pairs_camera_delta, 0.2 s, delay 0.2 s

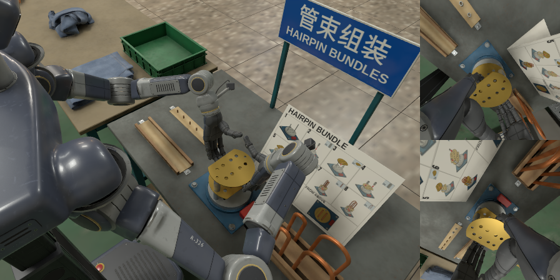R 109 60 880, -62 -35 71, 14 83 53, 96, tips 15 -36 106, 21 131 107, 4 131 108, -12 131 104, -30 124 85. L 75 33 903, 57 78 -26, 26 -47 -85, 96, tips 15 36 106, 21 -130 107, 4 -131 108, -13 -131 104, -30 -124 85. Base. Camera 942, 1 -66 -76

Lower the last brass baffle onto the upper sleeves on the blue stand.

R: position x=+0 y=+0 z=-2 rotation rx=-0.1 ry=-0.1 rz=+0.0 thumb thumb_x=+0 thumb_y=+0 thumb_z=+0 index index_x=+0 index_y=-3 index_z=+1 middle middle_x=+0 middle_y=-1 middle_z=+0 ring ring_x=+0 ring_y=-2 ring_z=+2 little little_x=+0 little_y=+1 little_z=-1 | L: position x=+1 y=+1 z=-1 rotation rx=-0.2 ry=+0.0 rz=-0.2 thumb thumb_x=+0 thumb_y=+0 thumb_z=+0 index index_x=+0 index_y=+2 index_z=+1 middle middle_x=+0 middle_y=+1 middle_z=+0 ring ring_x=+0 ring_y=+2 ring_z=+1 little little_x=+0 little_y=-1 little_z=+0 | base forward=+0 left=+0 turn_left=+0.0
